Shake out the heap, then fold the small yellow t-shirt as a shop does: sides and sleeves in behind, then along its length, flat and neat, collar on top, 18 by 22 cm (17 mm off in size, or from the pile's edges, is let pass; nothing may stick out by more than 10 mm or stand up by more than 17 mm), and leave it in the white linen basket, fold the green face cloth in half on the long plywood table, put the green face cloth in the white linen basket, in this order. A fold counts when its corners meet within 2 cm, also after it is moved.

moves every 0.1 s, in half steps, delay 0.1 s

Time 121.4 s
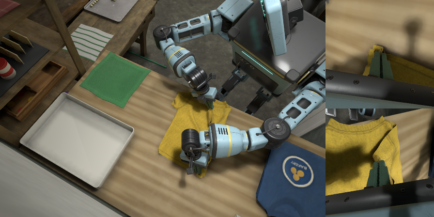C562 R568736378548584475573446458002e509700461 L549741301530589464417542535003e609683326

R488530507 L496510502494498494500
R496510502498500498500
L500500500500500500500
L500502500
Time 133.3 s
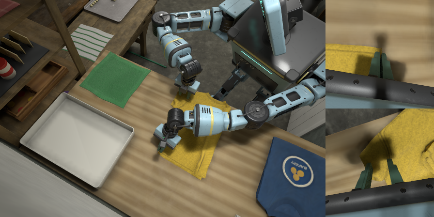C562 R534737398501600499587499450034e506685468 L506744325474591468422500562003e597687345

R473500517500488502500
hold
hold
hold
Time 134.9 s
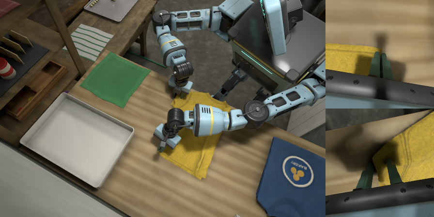C562 R529746402500600499590499457031e506690476 L506744325474591468422500562003e597687346

R502506500502500500493
R506506498502500500485
R506506498
R506506498500500500494
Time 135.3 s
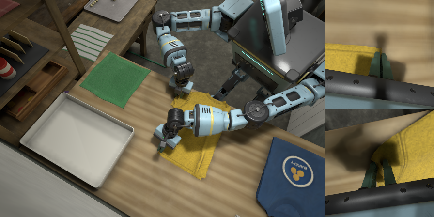C562 R530746401501600500590499457016e506690475 L507744325474591468422500562003e597687346

R506506498500500500500
R506506498500500500497
R506506498
R506506498
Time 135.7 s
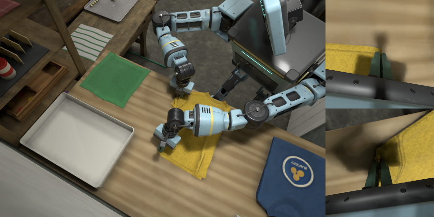C562 R531746401501600499590499457007e506690474 L506744325474591468422500562003e597687346

R506506498502500500500
R506506498e500494492
R506504500
hold
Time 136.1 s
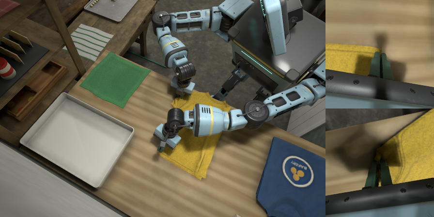C562 R532746400500600499590499457007e506690473 L506744325474591468422500562003e597687346

R502502500500500500500
hold
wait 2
R506484498504500506500 L502488496504502504500
R514464495507500512500 L506476494508504510500
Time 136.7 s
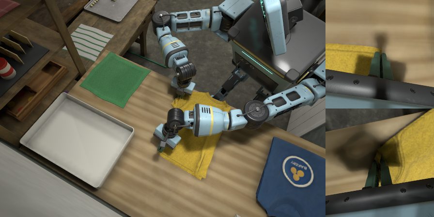C562 R532746400500600500590500457006e506689473 L506744325474591468422500562003e597687346

R520452491507502514495 L512470491511504514500e539480430
R522450489507502514500 L516470493513506515500
R529454485507502514500 L518472491513506515500
R537460480507502514500e511468431 L521476487513504513500
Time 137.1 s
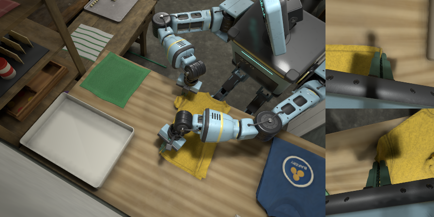C562 R536735398490599505589511456004e506684465 L509737324464590476425487565003e604683333

R547468478509502514500e515454425 L527482483513502513500
R551476476509500514500e520448421 L533486482511504514500
R555484473507500512500e528444421 L535492482513504513500
R557492471507502512500e536454416 L535496482513504513500
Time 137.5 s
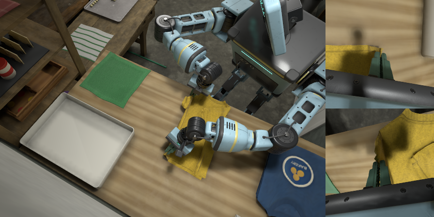C562 R547729393480597510587522457004e509676449 L515734320455588485429474565003e615683320

R557496471507502514500e544450414 L535498480513502513500
R557500473509502514500e552460416 L537504480513502513500
R557504471507502514500e556466419 L535500480513504515500
R555516473507502514500e561474423 L535514482513504513500
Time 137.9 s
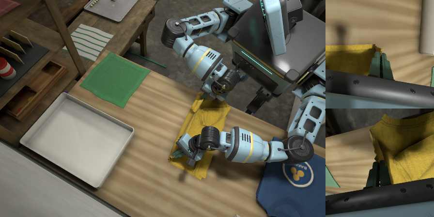C562 R559728386471594516584533457004e518665432 L523733316446584494433461563003e627686310

R547522474505500514500e561480431 L529516485513504513500
R541530478507500512500 L525522487513502513500
R533536484507502512500 L520524489513502513500
R525540487505502514500 L514526491513504513500
